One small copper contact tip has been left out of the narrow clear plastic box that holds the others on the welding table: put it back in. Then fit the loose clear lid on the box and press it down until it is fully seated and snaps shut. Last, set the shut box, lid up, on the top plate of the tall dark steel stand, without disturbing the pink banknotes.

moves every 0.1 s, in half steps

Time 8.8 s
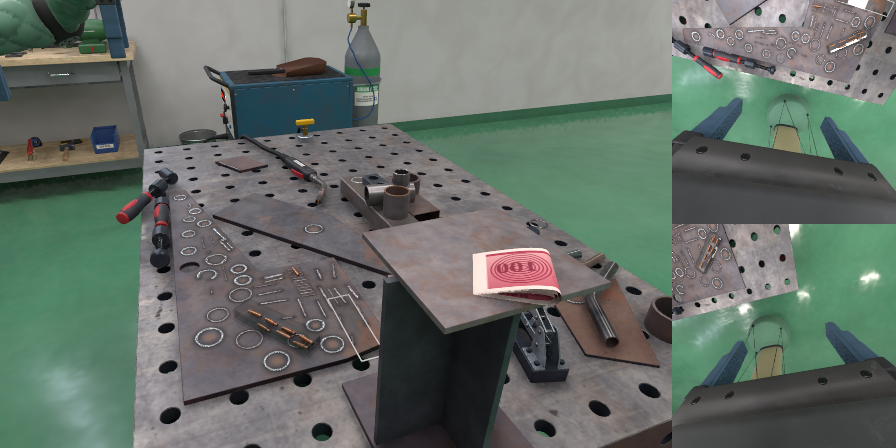C528 R442522322500600500533500406110e422522210 L412530449500600500533500406110e337523538

R497498501 L497498501500500500460
R497496501 L506510501500506500460e503498499
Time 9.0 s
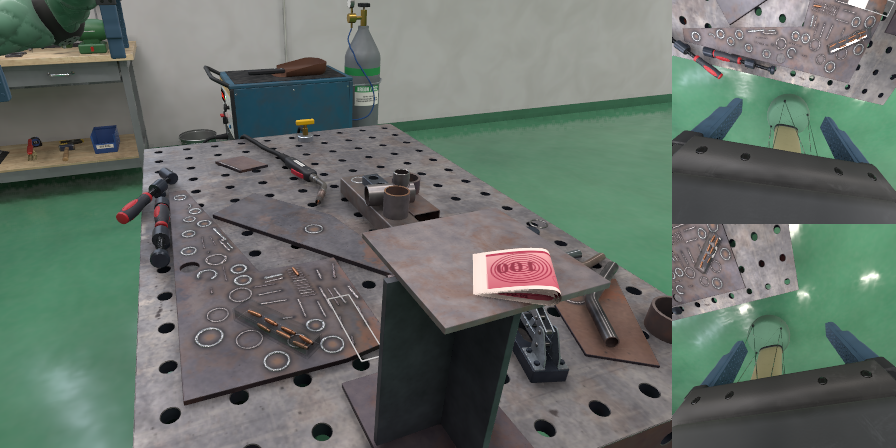C528 R442523322500600500533500406110e422522210 L412530449500600500533500406110e337523538

L521532503500514500460e497484501
L537554503500522500460e495470501
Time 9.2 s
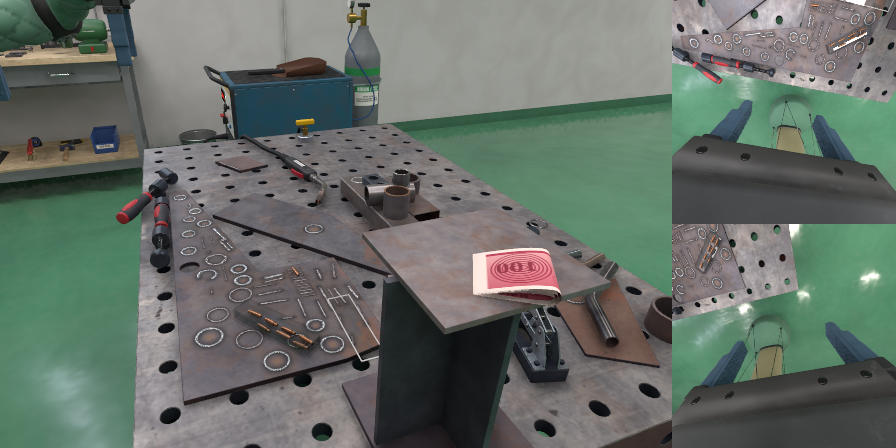C528 R442522321500600500533500406110e422522210 L415535449500600500527500404075e336521538

L553574505500530500460e505470496
L561584507498536499463e519498490
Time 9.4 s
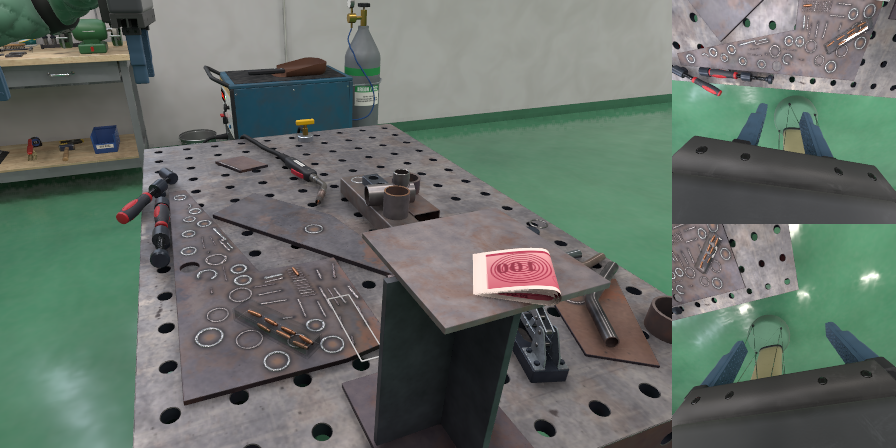C528 R442522321500600500533500406110e422522210 L421543449499600500515500401036e336517538

L563590506499538497500
L562590505499538497500
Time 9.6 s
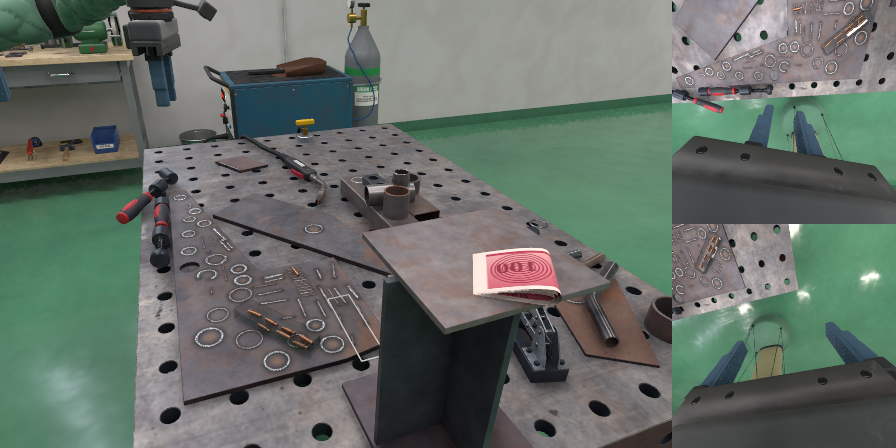C528 R442522321500600500533500406110e422522210 L428553450500600500501500400030e339520537

L562588505501538498500
L562588505500538500500
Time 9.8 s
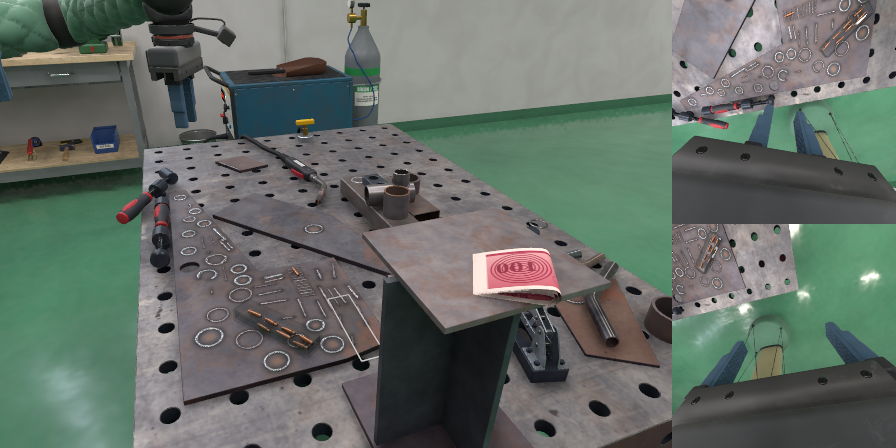C528 R442522322500600500533500406110e422522210 L435563451499600500488500401030e342525535

L563588503500538500500
L563590503499538497500e541542477
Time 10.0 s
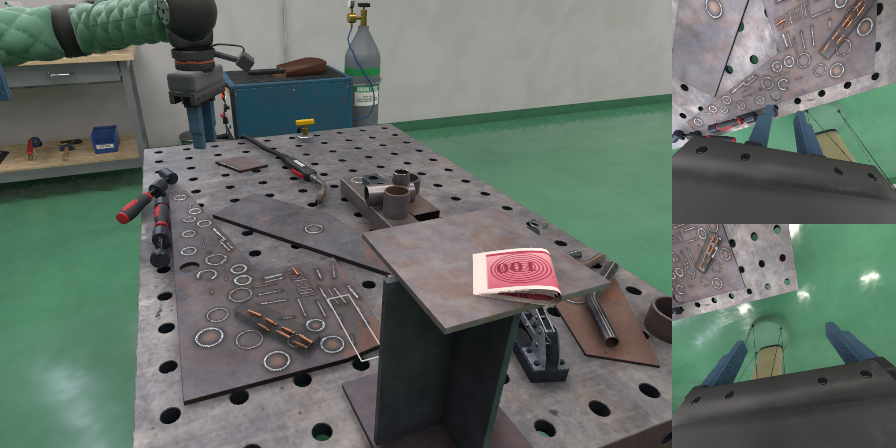C528 R442522321500600500533500406110e422522210 L442572451499600500474500403030e346530533

L563590503499538497500
L562588505501538498500
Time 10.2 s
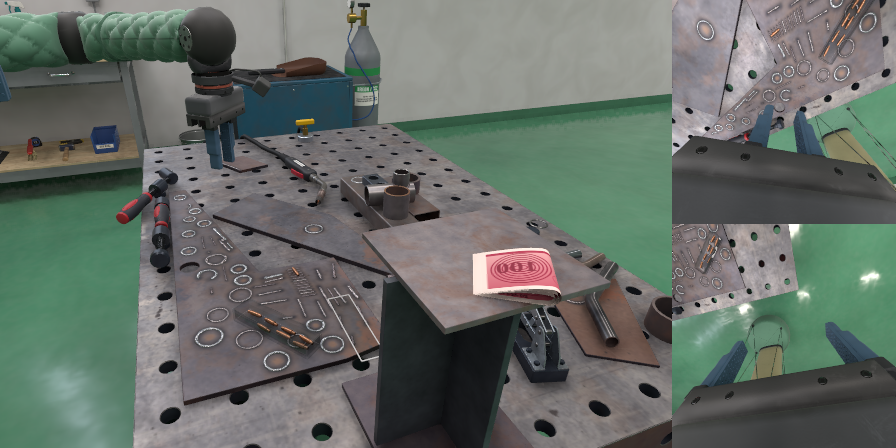C528 R442522321500600500533500406110e422522210 L449582451499600500461500408030e350533531

L563590503501538498500
L564590504499538497500
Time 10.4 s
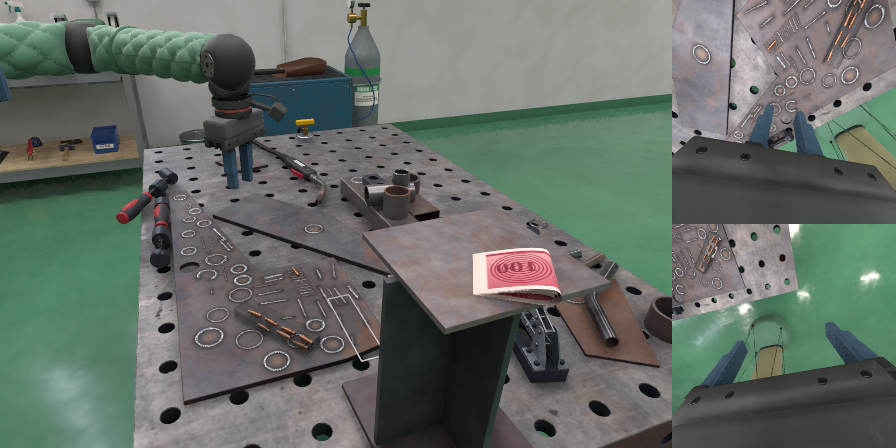C528 R442522321500600500533500406110e422522210 L456592452499600500448500414030e354538529

L562588505499536497500
L562586505501536498500
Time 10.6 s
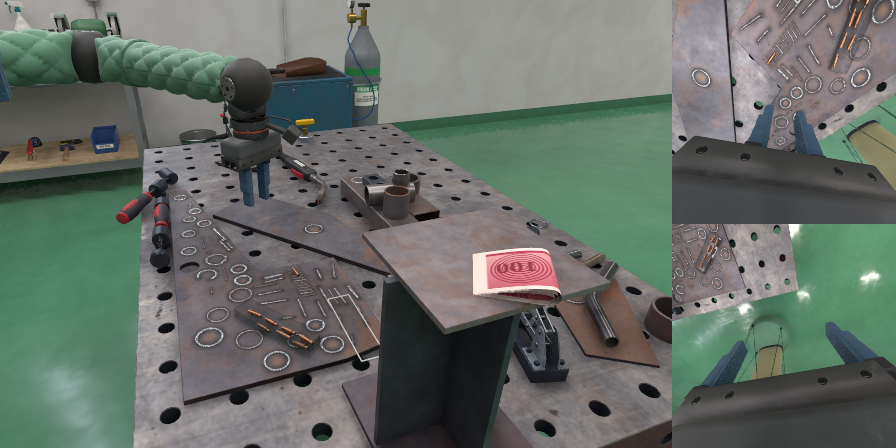C528 R442522321500600500533500406110e422522210 L462601452500600500438500422030e357542526

L563588503500538500500
L558588503500536500500
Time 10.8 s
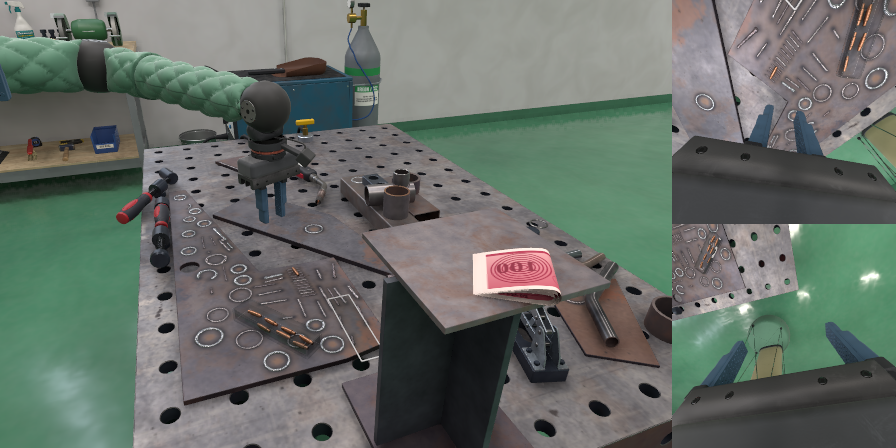C528 R442522321500600500533500406110e422522210 L469611452499600500427499431030e362546522

L553592505501536498500
L539584504499534497500
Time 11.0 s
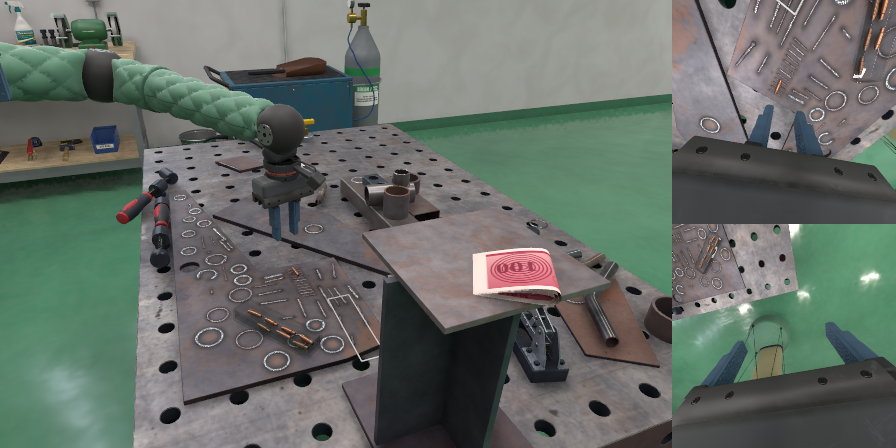C528 R442522321500600500533500406110e422522210 L475621453499600500419499441030e366551518

L524574502499530497500
L509556500499522497500
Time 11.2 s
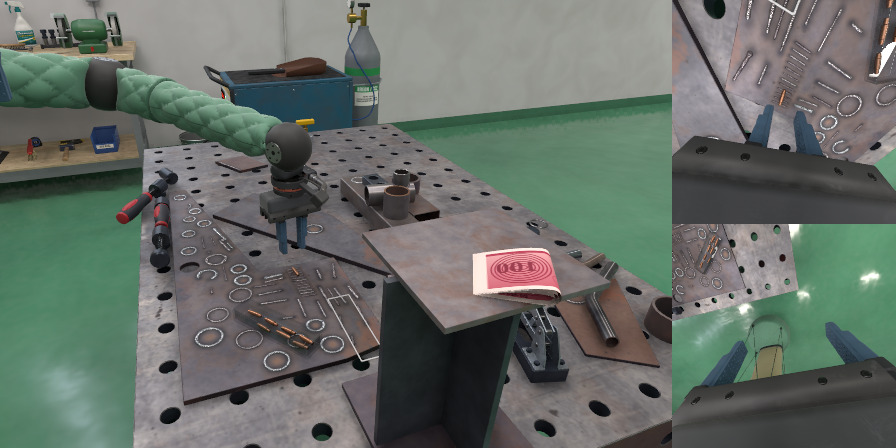C528 R442522321500600500533500406110e422522211 L477628453499600500414499450030e367555516

L502542501501514498500
L499522502501508498500
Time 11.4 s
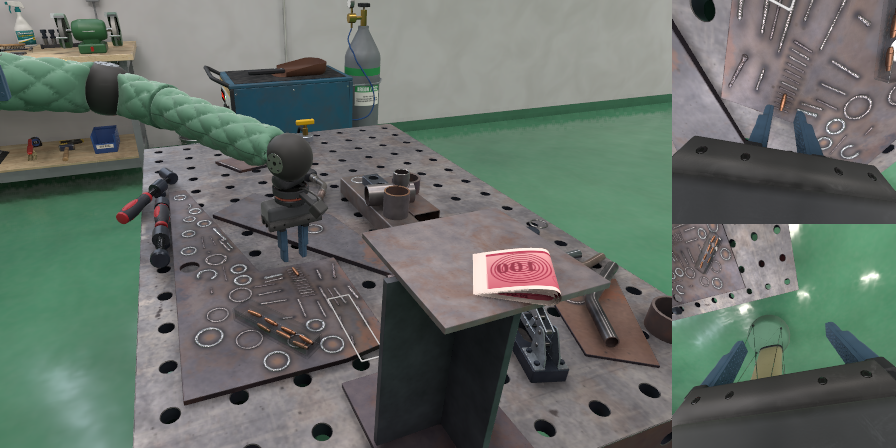C528 R442522321500600500533500406110e422522210 L477632453500600500411500454030e368557515

L498508499
hold
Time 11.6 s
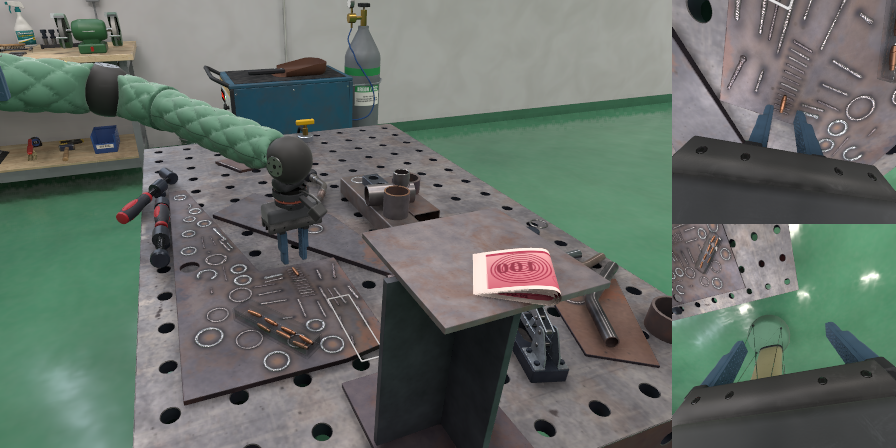C528 R442522321500600500533500406110e422522210 L477633453500600500411500454030e368558515

hold
hold
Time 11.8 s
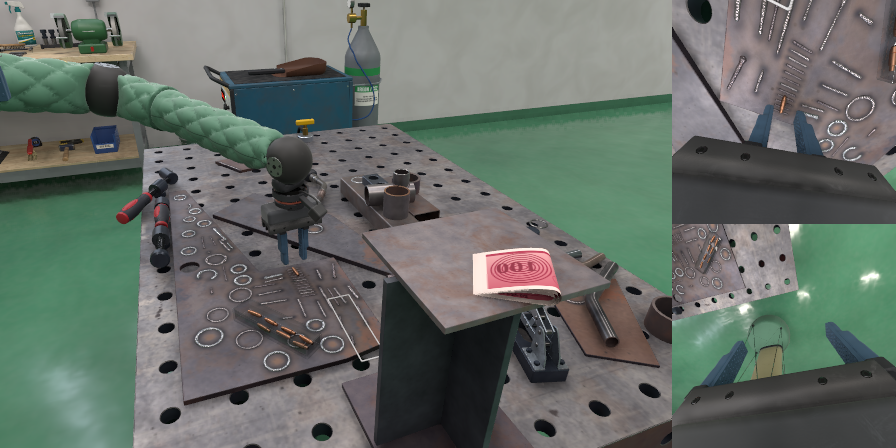C528 R442522321500600500533500406110e422522210 L477633453500600500411500454030e368558515

hold
hold
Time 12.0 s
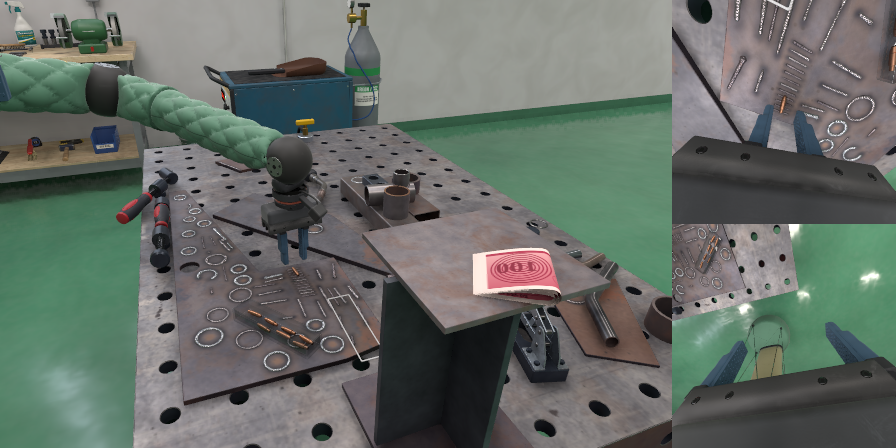C528 R442522321500600500533500406110e422522210 L477633453500600500411500454030e368558515

L496494502
hold
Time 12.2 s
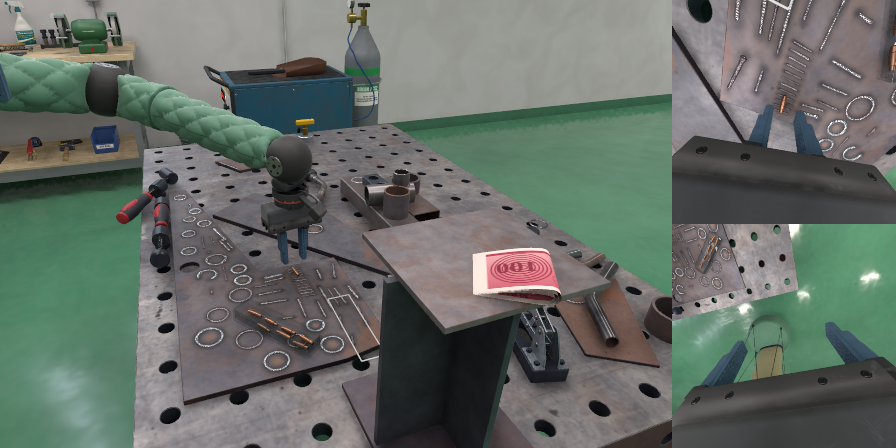C528 R442522321500600500533500406110e422522210 L477632453500600500411500454030e367558515

L496496502
hold
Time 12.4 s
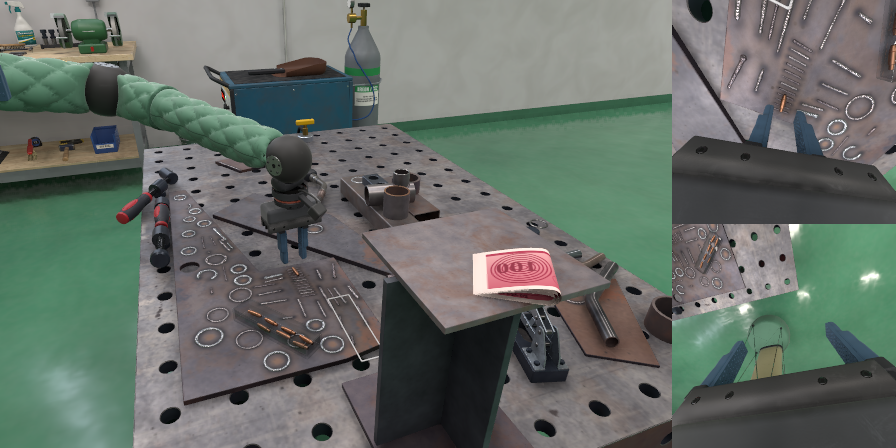C528 R442522321500600500533500406110e422522210 L477632453500600500411500454030e367558515

hold
hold
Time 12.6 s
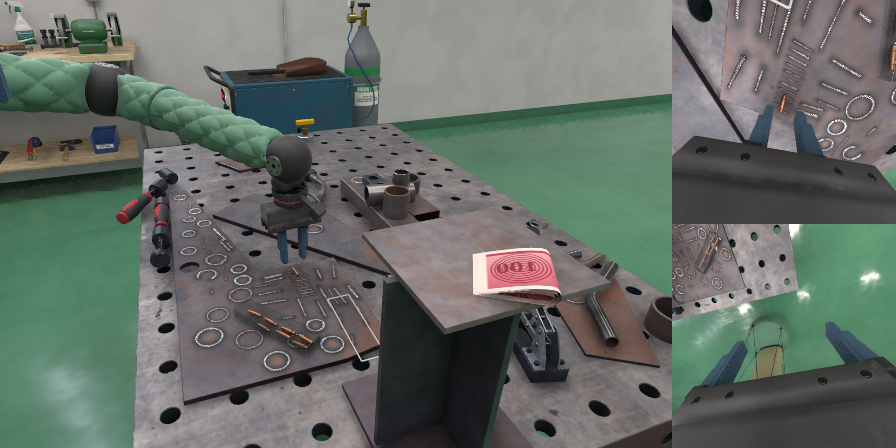C528 R442522321500600500533500406110e422522210 L477632453500600500411500454030e367558515

hold
hold
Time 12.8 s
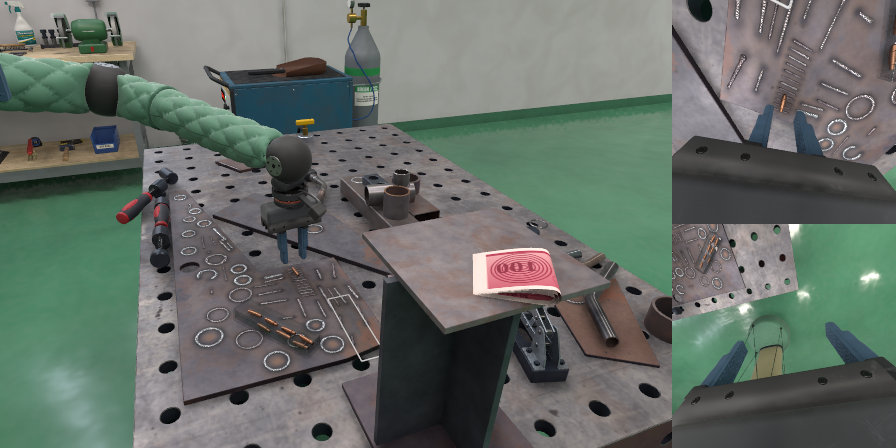C528 R442522321500600500533500406110e422522210 L477632453500600500411500454030e367558515

hold
hold
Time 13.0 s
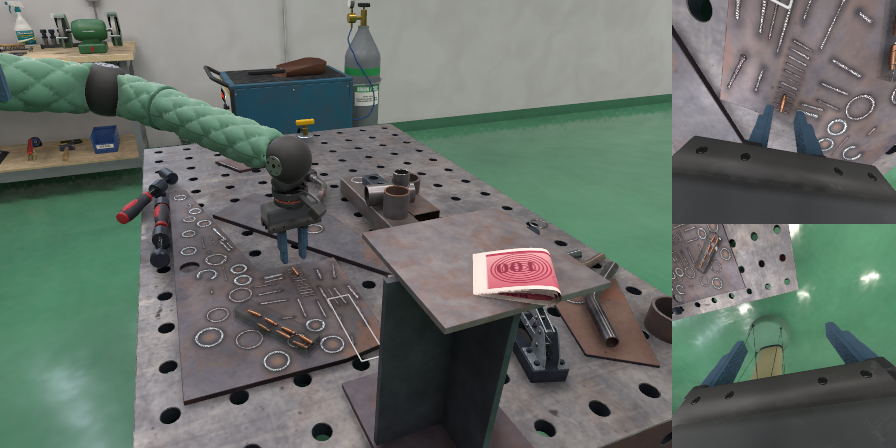C528 R442522321500600500533500406110e422522210 L477632453500600500411500454030e367558515

L500516500
L503534499e516520479
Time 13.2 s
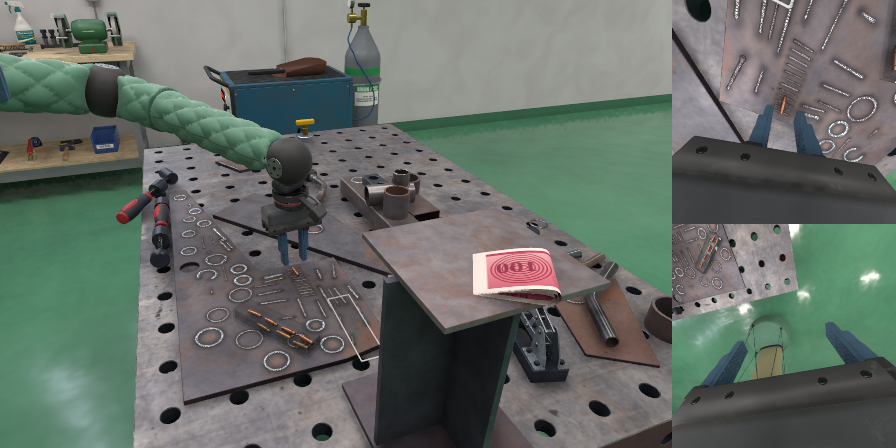C528 R442522321500600500533500406110e422522210 L477635453500600500411500454030e367559515

L501538498e516520479
L500526500e512516484
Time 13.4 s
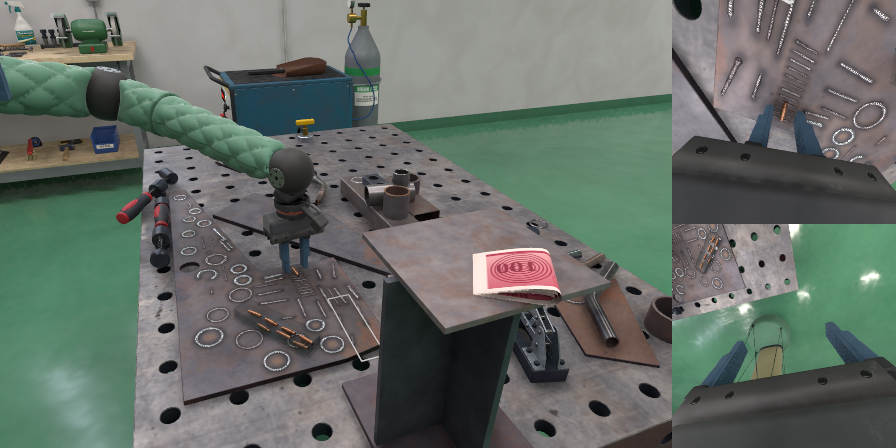C528 R442522321500600500533500406110e422522210 L478639453500600500411500454030e368560513

L497514501
hold
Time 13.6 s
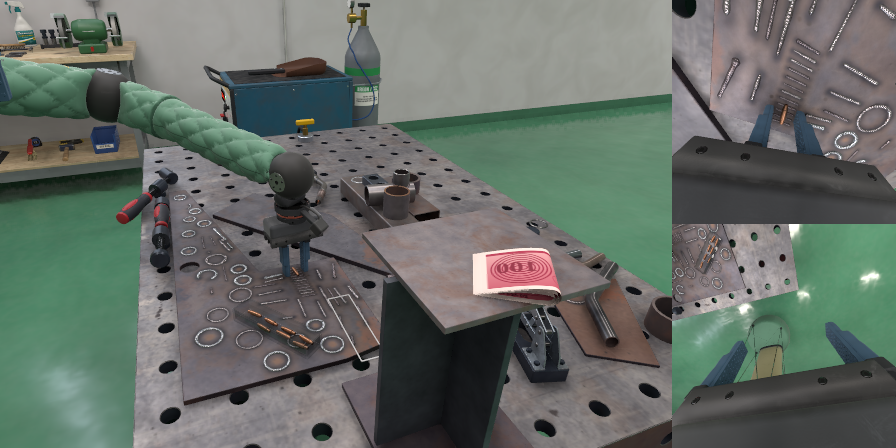C528 R442522321500600500533500406110e422522210 L478640453500600500411500454030e368561513

hold
L497496501500500500470
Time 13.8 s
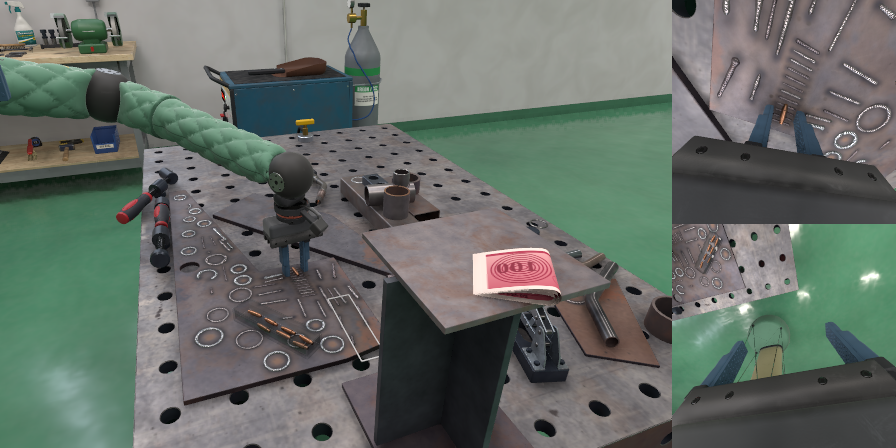C528 R442522321500600500533500406110e422522210 L478640453500600500411500454030e368561513

hold
L499498502
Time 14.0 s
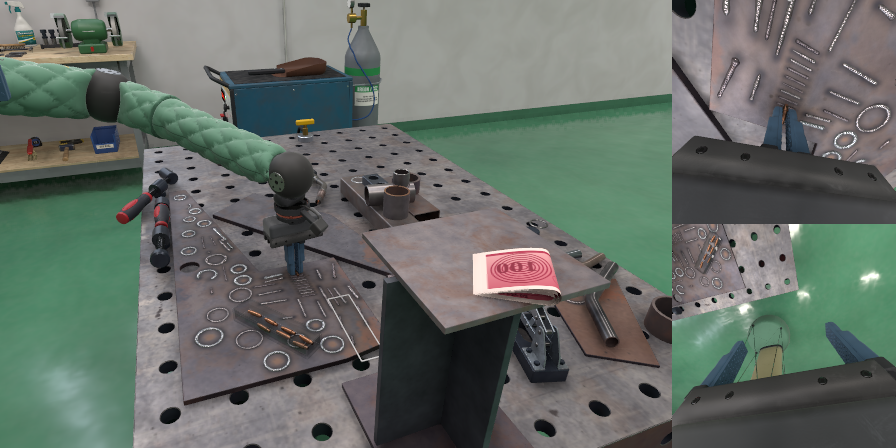C528 R442522321500600500533500406110e422522210 L478640453500600500411500454007e368561513

hold
hold
